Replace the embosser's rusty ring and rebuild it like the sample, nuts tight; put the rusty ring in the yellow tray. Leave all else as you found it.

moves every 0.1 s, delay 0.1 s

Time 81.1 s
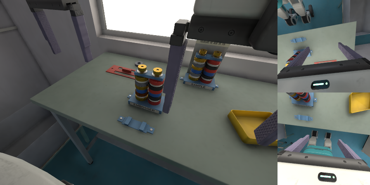C541 R529542280500600500590500455128e592488240 L449542346500600500410500545128e398488292 E525541

hold
R500498500 L500498500
R500492500e500492500 L500491500e500491500
R500483500e500483500 L500483500e500483500
R500477500e500478500 L500477500e500478500
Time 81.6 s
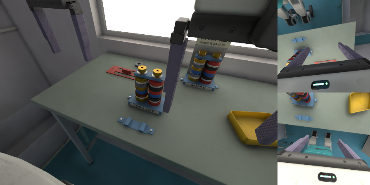C541 R529541280500600500590500455128e592489240 L449541346500600500410500545128e398489291 E525541

R500473500e499477499 L500474500e501477500
R500475500e499478500 L500475500e501477500
R500479500e500479500 L500478500e500478500
R500480500e500479500 L500480500e500479500
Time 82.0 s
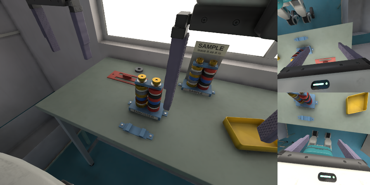C541 R529540280500600500590500455128e591488240 L449540346500600500410500544128e399489291 E525541

R500479500e500479500 L500480500e500479500
R500481500e501480500 L500482500e499480500
R500487500e502482501 L500487500e498483501
hold
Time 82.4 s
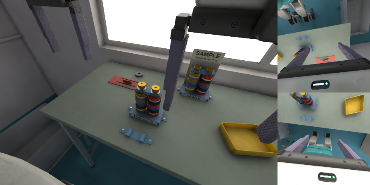C541 R529541280500600500590500455128e591488240 L449541346500600500410500545128e399489291 E525541

hold
hold
hold
hold
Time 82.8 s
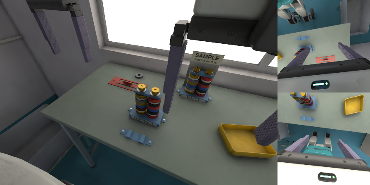C541 R529542280500600500590500455128e592488240 L448542346500600500410500544128e398488292 E525541

R507500497500504500500
R517500493500510500500
R532500488500518500500
R546500483500525500500e531503464
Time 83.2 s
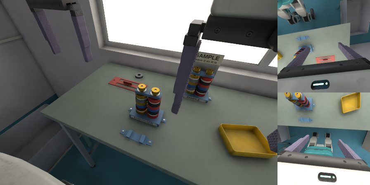C541 R534542278500600500584500446128e595488238 L449542346500600500410500545128e398488292 E525541

R554499479500530500500e535506455
R557499477500533500500e533510453
R559500477499533499500e530514453
R560500478499533499500e526518454
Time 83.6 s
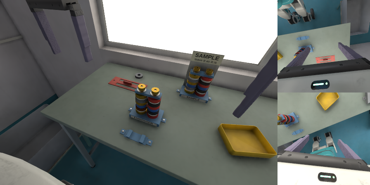C541 R557542268499600501551501414128e609491219 L449542346500600500410500545128e398488292 E525541

R560500478499533499500e522520456
R559500477499533499500e519523458
R559499478500533499500e515524461
R559499478500533499500e512525465
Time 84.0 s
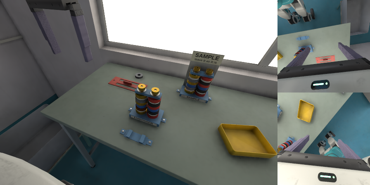C541 R586542256499600501498501400128e620503195 L449542346500600500410500545128e398488292 E525541

R557499479499532499500e507520469
R551500481499529499500e501510470
R538500486499521499500e497502477
R524499491499513499500e496498486
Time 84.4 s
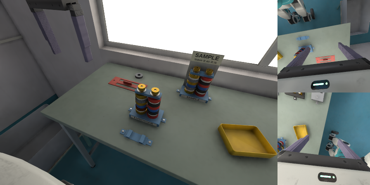C541 R605542248499600500460500408128e621509184 L449542346500600500410500544128e398489292 E525541

R512499497500506498500
hold
R500499500
hold
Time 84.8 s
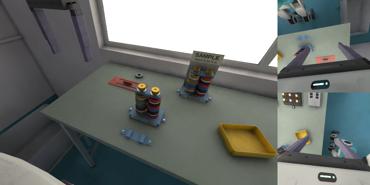C541 R610542246500600500453500412128e620509180 L449542346500600500410500545128e398488292 E525541

hold
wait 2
L498500500
L496500500500502499500
L493499499501503498500e493502495
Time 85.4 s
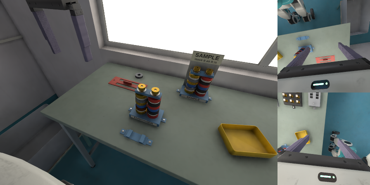C541 R610542246500600500453500412128e620509180 L448542346500600500410500545128e398488292 E525541

L490499499501504498500e491502492
L487500498501506497500e489505492
L485501498501508497500e486508491
L484502497501509496500e484510491
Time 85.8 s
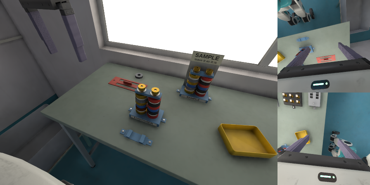C541 R610542246500600500453500412128e620509180 L444541345504600501414503550128e394490289 E525541

L483503496501510495500e483512490
L483504496502512495500e482515489
L484506496502514494500e482518489
L485508495502516494500e482520490
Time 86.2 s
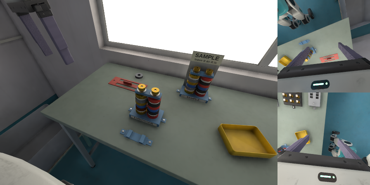C541 R610542246500600500453500412128e620509180 L436543344513599502425508566128e384498284 E525541

L488510494503518493500e482523491
L492512494504521492500e482526492
L496515495505523492500e484529495
L501516495506525492500e487530498
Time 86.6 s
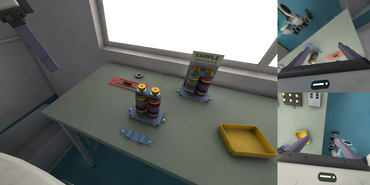C541 R610542246500600500453500412128e620509180 L431548342525597502449512585128e376510281 E525541

L507516495507527491500e489532501
L513515495508529491500e492532504
L519515496509531491500e496531509
L524513496511534491500e500533515
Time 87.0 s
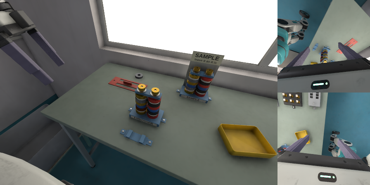C541 R610542246500600500453500412128e620509180 L434554340537593499484507598128e373521281 E525541

L528511495512536491500e502532517
L532509493513537492500e507528520
L534506491513538492500e510525523
Re500499499 L535503489514539493500e514520525
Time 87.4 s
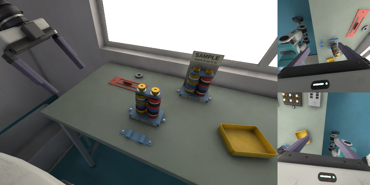C541 R610542246500600500453500412128e620509180 L446559337548588492536489593128e374534289 E525541

L536500488515540493500e516514527
Re499500500 L538497487516542494500e520509529
L536496486516541495500e521502529
L532494486517540496500e522498527
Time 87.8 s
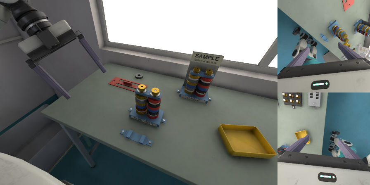C541 R610542246501600500453500412128e620509180 L462560331548585481579467551128e382541301 E525541

L529493485517540497500e523493526
Re500499500 L527493485516539498500e524489523
L524493485516537500500e524484520
L520493486516535501500e524481518
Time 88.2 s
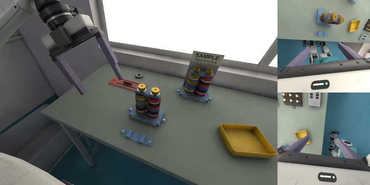C541 R610542246501600500453500412128e620508180 L476557324537590475589458481128e396536314 E525541

L516493488515534502500e521479514
L513493489513532503500e521478512
L511493490512529504500e519477509
L509494492512527505500e517476506
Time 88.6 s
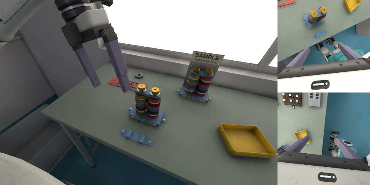C541 R610542246500600500453500412128e620508180 L482554319524595480571469437128e403529318 E525541

L506495494511524505500e516478504
L504495495509521505500e514479502
L502495496508519506500e513480501
L501496497507516506500e511482500
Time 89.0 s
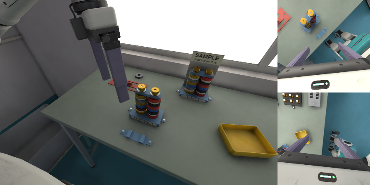C541 R610542246500600500453500412128e620508180 L485551316511599490543486411128e410519320 E525541

L501496497506513505500e509485499
L501497498505511504500e507487498
L500498499503508503500
L500498499502505502500
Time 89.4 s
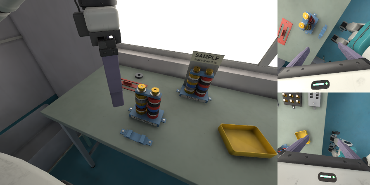C541 R610542246500600500453500412128e620508180 L485550315502600498524498403128e415512320 E525541

L500498500501503501500
hold
hold
hold
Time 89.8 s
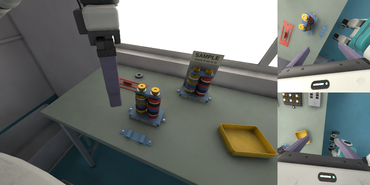C541 R610542246500600500453500412128e620508180 L485549314500600500518500402128e416511320 E525541

E490500
E465501
E433501
E409502
E403502
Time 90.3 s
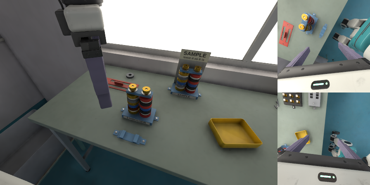C542 R605542265500600500469500405128e627508201 L471549311500600500535500406128e402511304 E515541

E420501
E451501
hold
hold
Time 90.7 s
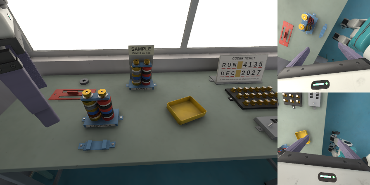C542 R589542296500600500499500400128e629508242 L447549299500600500562500421128e384511271 E497541

hold
hold
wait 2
B500500501
B500500505
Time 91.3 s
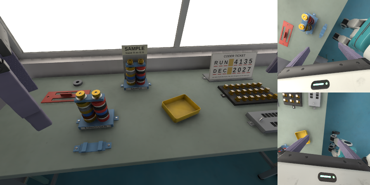C542 R587541298500600500502500400128e629508245 L446549297500600500564500423128e383511268 E496541

B501500511
B502500519
B502500527
R499500501 B502500534
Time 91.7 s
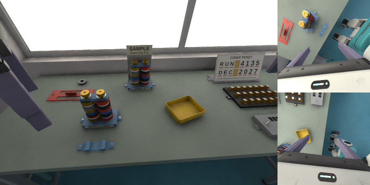C542 R587542298500600500502500400128e629508244 L446549297500600500564500423128e383511269 E496541

B503500541
B504500547
L499501500 B504500553
B504500559
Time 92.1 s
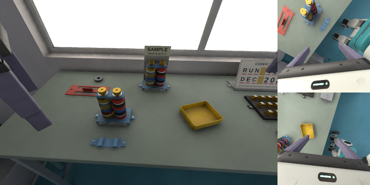C542 R587542298500600500502500400128e629508243 L446549297500600500564500423128e384511270 E496541

B505501564
L500500500500499500500 B505501568
R499500501 L499500500 B505500572
B505500576
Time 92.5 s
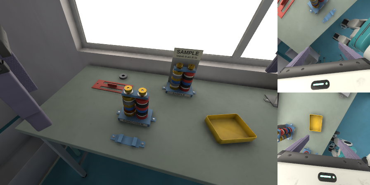C542 R587541298500600500502500400128e629508242 L445549297500600500565500424128e384511271 E496541

R500500500 B506500579
B506501581
B506501582
B506500583
